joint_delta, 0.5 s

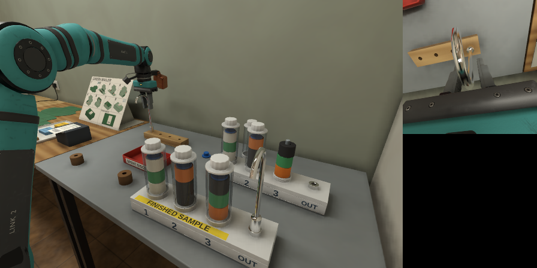R joints -16 17 77 -1 83 23, 812 217 167, 3 0 -100, 12 99 0, 28. Camera 83 -430 396, 83 41 -37, 44 -90 -1

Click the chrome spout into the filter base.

R499501504500495500472
